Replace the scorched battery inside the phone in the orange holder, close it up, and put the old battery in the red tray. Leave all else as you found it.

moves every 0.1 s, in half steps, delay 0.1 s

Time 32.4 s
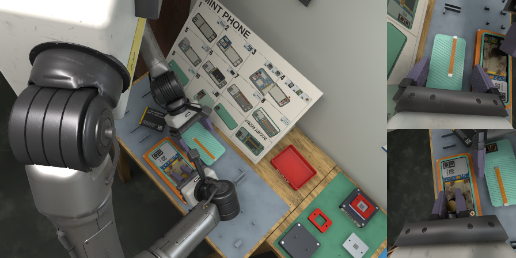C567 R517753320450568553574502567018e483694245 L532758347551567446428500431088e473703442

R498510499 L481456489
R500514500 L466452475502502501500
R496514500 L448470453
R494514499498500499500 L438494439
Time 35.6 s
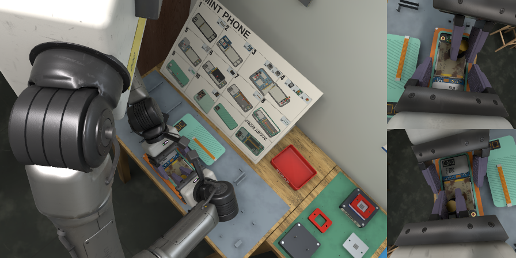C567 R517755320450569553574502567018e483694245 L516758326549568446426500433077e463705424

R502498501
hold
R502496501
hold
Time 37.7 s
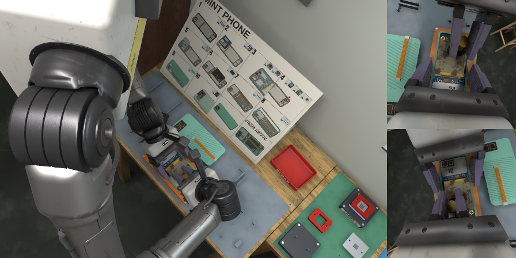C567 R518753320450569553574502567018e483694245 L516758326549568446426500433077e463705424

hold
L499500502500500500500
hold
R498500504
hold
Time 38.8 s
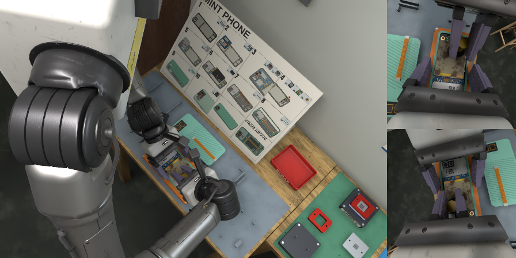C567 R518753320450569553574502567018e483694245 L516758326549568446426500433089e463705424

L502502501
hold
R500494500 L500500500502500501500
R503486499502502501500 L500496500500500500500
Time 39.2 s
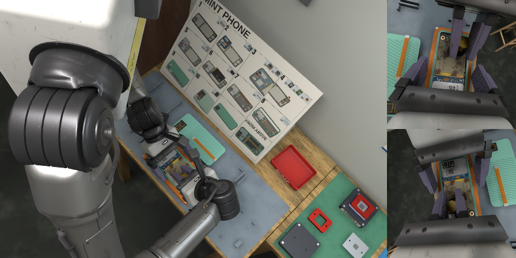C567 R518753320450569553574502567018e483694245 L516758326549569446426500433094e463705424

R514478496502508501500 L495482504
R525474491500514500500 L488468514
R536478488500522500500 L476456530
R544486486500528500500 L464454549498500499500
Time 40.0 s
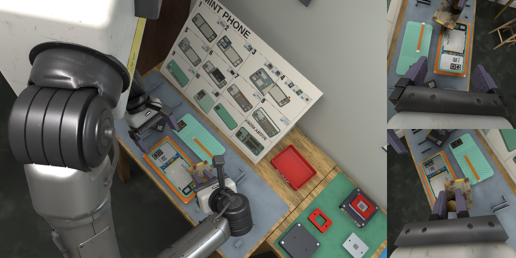C567 R534747315472568567593502537018e482691241 L501745346550567445426500432094e449694445

R563502480500536500500 L441486582498500499500
R565500481501534498500 L440484584498500499500
R562500482500534500500 L440484584498500499500
R562500486500536500500 L442486577497500496500
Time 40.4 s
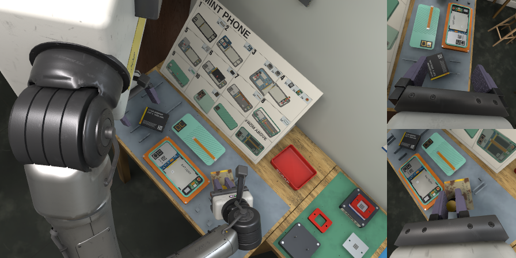C567 R548747311490568573599502511018e483692242 L488742364550566444426500433094e438678460

R561500493498536499500e500512516 L448488570
R559500496498534499500 L457490558
R557500500500536500500 L472492539e477456517
R559500505501536498500 L483496523e495476513
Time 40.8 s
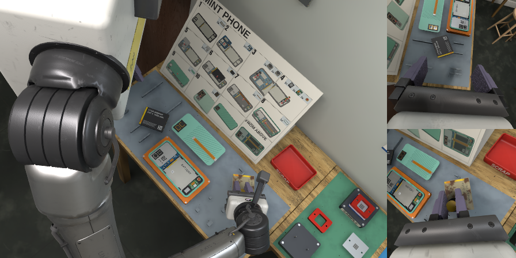C567 R561747310510568572599502484018e484694245 L478739377551565444426500433094e429664465

R557500508501534498500
R554500514500534500500
R552500517500536500500
R551500523500536500500 L500500500
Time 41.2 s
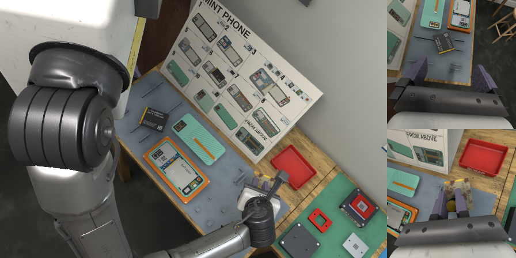C567 R574747313529568567591502459018e486697252 L477739378551565444426500433094e429662466

R548500529500536500500
R548500533498536499500
R547502535498534499500
R544500536500534500500
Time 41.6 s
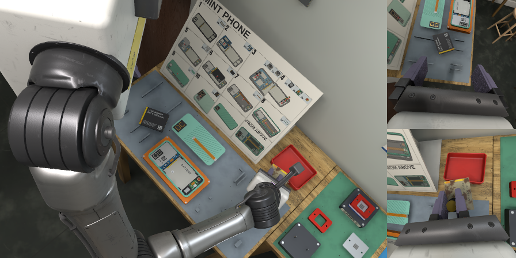C567 R584747320545568557577502436018e489702263 L477739378552565444426500433094e429662466

R539500533500530500500
R531500526500526500500
R522500519500518500500
R514500512500510500500
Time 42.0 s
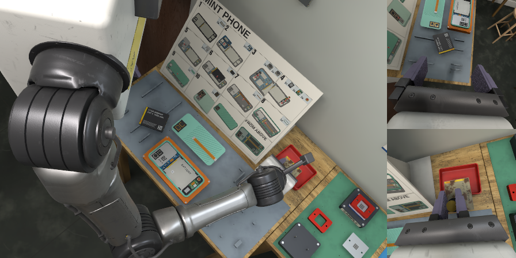C567 R591747326555568548563502423018e490705275 L477739378552565444426500433094e429662466

R507500504
hold
hold
hold
hold
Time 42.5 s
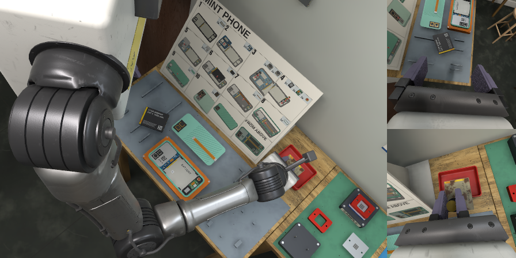C567 R592747326556568547562502422018e490705276 L477739378551565444426500433094e429662466

hold
L503500499
R503500499 L504500500
hold
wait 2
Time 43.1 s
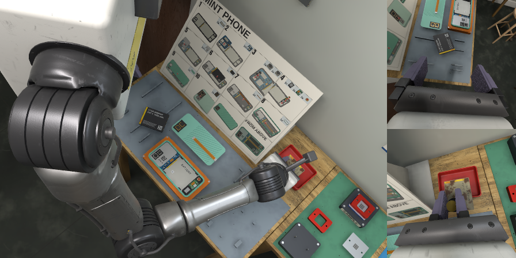C567 R592747326556568547562502422018e491705276 L478739378552565444426500433094e429663466

R507504508498502499500
R517508519
R528516529
R529524530
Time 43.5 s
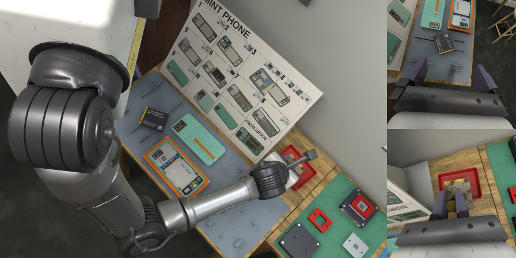C567 R595749329557568546562502421018e494705280 L478739378551565444426500433094e429663466

R521532520
R509536509
R500530500
R498520499
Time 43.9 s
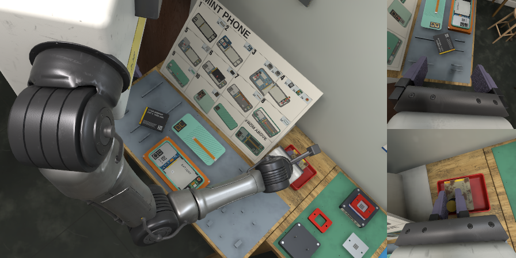C567 R599756333557569546562502421018e498704284 L478739378552565444426500433094e429663466

R496520500499500502500
R491522500498500504500
R490522497
R491520495
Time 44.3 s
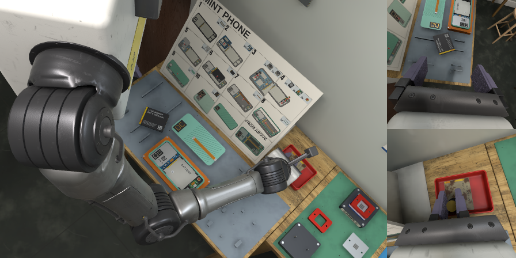C567 R599758333556569546562502421018e498704284 L478739378552565444426500433094e429663466

R494518494507500508500
R496516491516500516500
R496516491521500520500
R495516493521500520500
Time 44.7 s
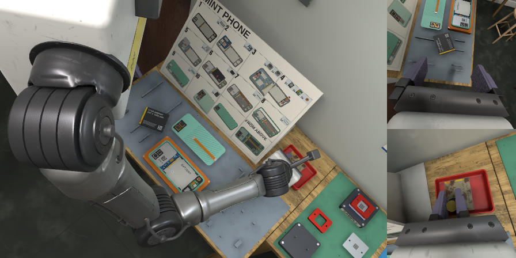C567 R599757332552568551561512422018e501703281 L478739378552565444426500433094e429663466

R495516493521500520500
R494516494521500520500
R493518496511502513500
R492516498
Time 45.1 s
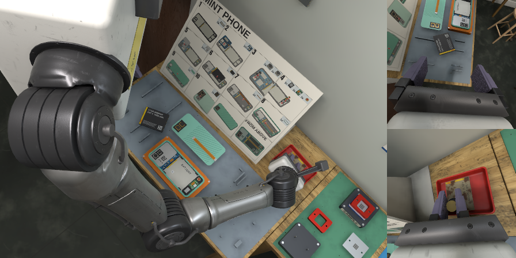C567 R600757331544565562558532425018e505701280 L478739378552565444426500433094e429663466

R494506499502500501500
R497494501e498504504
R499482502500500500500
R502470501498500499500
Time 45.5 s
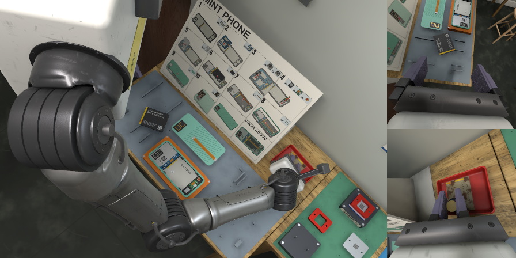C567 R599756331544565562558533425018e504702280 L478739378551565444426500433094e429663467

R500468500489500492500
R496468503479500484500
R494474506478500481500
R497480505481500485500
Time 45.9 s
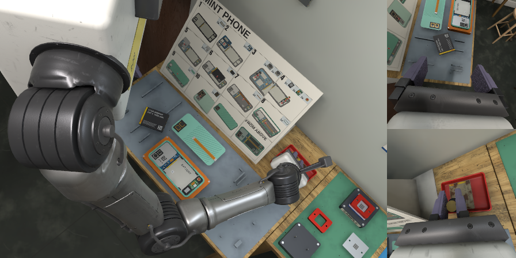C567 R599749332549567555560520423018e500703279 L478739378551565444426500433094e429663467

R499490502489500492500
hold
hold
R494492494500494500500
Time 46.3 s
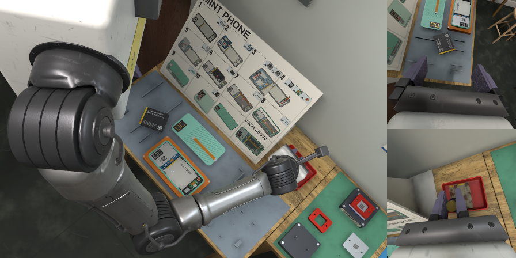C567 R599747332553568551561511422018e499703279 L478739378551565444426500433094e429663467

R483486489500486500500
R465486472501478498500
R446490457501472498500
R429494443498466499500
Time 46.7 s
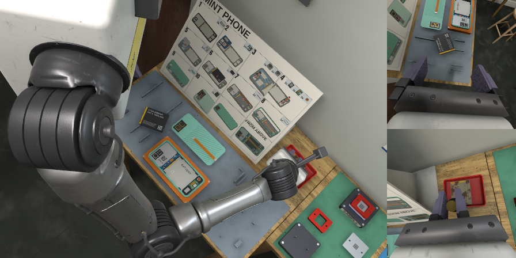C567 R593744328547568557570510429018e496702268 L478739378551565444426500433094e429663467

R421498436498464499500
R414500441501462498500
R408500452501462498500e450476434
R408500472501462498500
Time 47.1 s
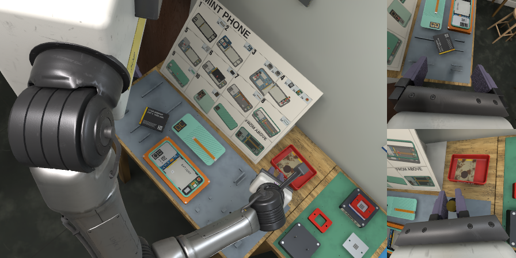C567 R576744315531568567587509451018e486697250 L478739378551565444426500433094e429663467

R412502497501462498500
R415502522501462498500
R417502539500462500500
R419500556500462500500
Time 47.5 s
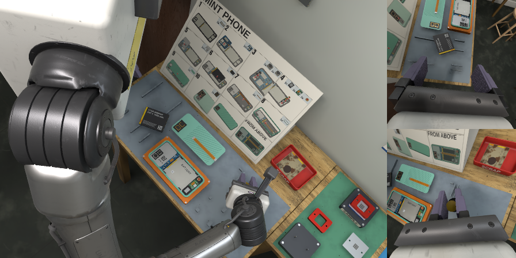C567 R556744316512567573597507477018e480694245 L478739378551565444426500433094e429663467

R420500570499462497500
R420500579499464497500
R418500578501464498500
R419500577500462500500e499518531
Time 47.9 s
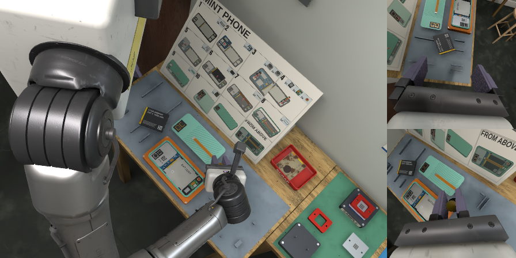C567 R539744331493568573600506505018e479696248 L478739378551565444426500433094e429663466

R419500577500462500500
R418500578499462497500
R419500577499462497500
R424500572501464498500
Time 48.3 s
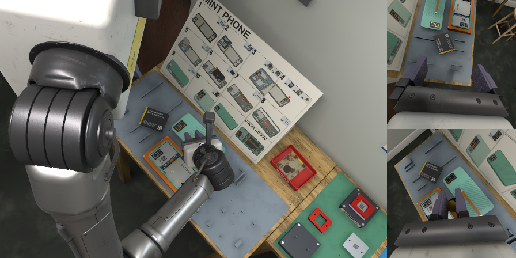C567 R521744348473568568594504533018e480700256 L478739378552565444426500433094e429663466

R428502568500464500500
R436508558498466499500
R449512547499470497500
R465518531501478498500
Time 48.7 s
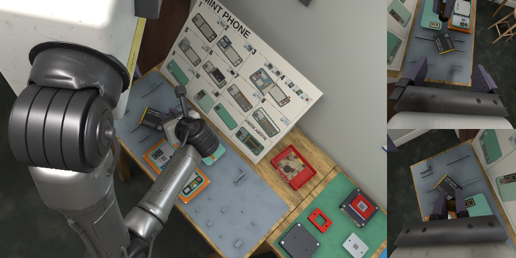C567 R505745362457569559582503557018e484704266 L478739378552565444426500433094e429663466

R480518516500484500500
R492512507
hold
hold
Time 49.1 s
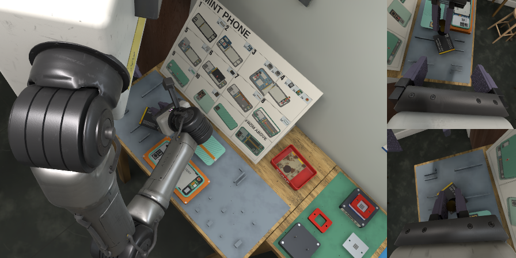C567 R502748365452569554576503564018e485704269 L478739378552565444426500433094e429663466

hold
R494512506 L500500500498500499460
R489524512 L500500500498500499460
R486530517e484508521 L499500502500500500460
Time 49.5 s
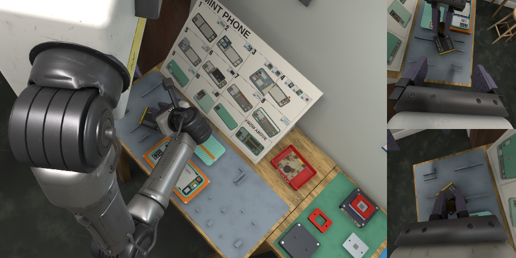C567 R500751366452569554577503564018e484705271 L478739378552564443426500433094e429662466

R486530517e486508522
R491526513 L500500500500500500460
R495520504 L501500498500500500460
R497514501 L501500498500500500460
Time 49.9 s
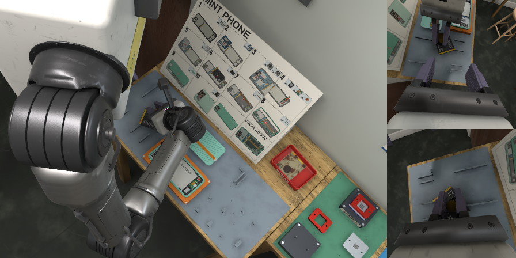C567 R498756369452569554577503564018e482706274 L478739378552564443426500433058e429663466

R496512498 L500500500500500500464
R496512498498500499500
hold
R498504499
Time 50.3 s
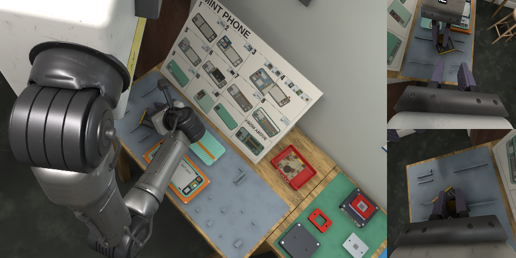C567 R498756369452569554577503564018e482706274 L478739378552564443426500433023e429663466

R501494498500500500500
R505476491500502500500
R513462477500506500500
R523468453500514500500
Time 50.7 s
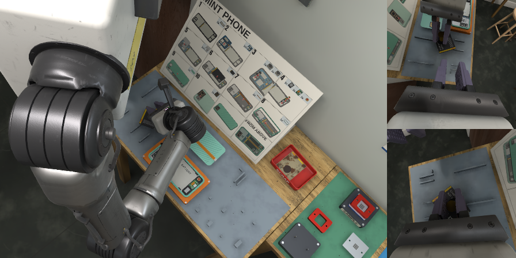C567 R499752367453569555578503563018e482705271 L478739378552564443426500433022e429663466

R536478431502524501500 L503500499
R544488417502530501500 L511502492
R547496410500530500500e470474431 L527504485
R548498408500530500500 L548508474
